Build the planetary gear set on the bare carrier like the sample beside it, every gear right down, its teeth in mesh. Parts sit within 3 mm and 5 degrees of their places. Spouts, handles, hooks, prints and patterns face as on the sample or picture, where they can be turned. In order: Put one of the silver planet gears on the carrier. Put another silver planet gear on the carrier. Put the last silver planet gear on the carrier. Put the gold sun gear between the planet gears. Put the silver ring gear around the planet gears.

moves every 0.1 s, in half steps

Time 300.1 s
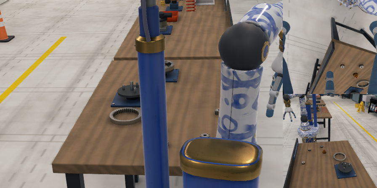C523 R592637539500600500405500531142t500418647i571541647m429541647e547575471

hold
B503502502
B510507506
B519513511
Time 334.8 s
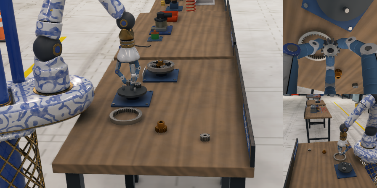C523 R478676703501600500598499481028t500480646i519512645m481512646e423554708

R465486600502494501500
R465494600502494501500
R466516591502494501500
R472536577502494501500
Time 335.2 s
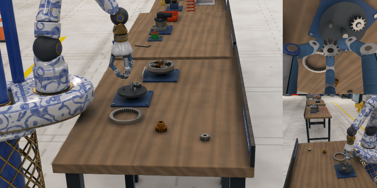C523 R470678723500600499599500485028t500480646i519512645m481512646e417554712

R485544545
R494540517502496501500
R499524502
hold
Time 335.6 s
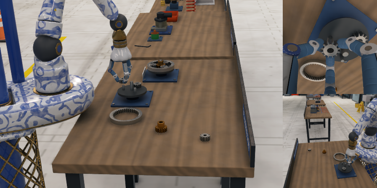C523 R469684727500600500599500487028t500480646i519512645m481512646e420557719

Ri481486489m520482487
hold
R501500498
R501504498
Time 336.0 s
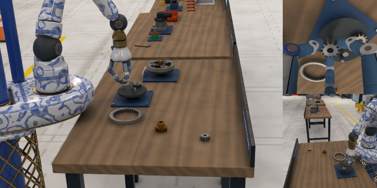C523 R469684727500600500599500487028t500480646i519512645m481511646e420557719

R499508497
R499510497500502500500
R500510500
R500510500i482485489m520482487
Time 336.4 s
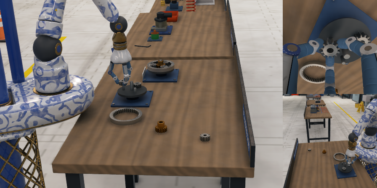C523 R469687727500600500599500486028t500480646i519512645m481511646e422558720

R500512500
R500512500
R500510500
R500510500
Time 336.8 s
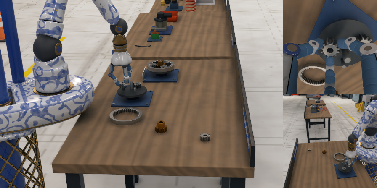C523 R469689727500600500599500486028t500479646i519512645m481511646e424559721

R500510500
R498510499
R498510499i483486490
R498512499
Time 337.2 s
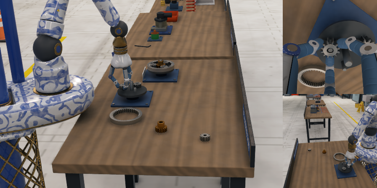C523 R469691727500600500599500486028t500479646i519512645m481511646e425560722

R498512499
R498510499
R498510499
R498508499
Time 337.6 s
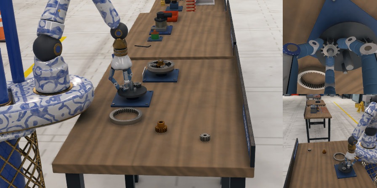C523 R469693727500600500599500486027t500480646i519512645m481511646e427561723

R500500500
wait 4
Ri484485490m519482487
R500498500
hold
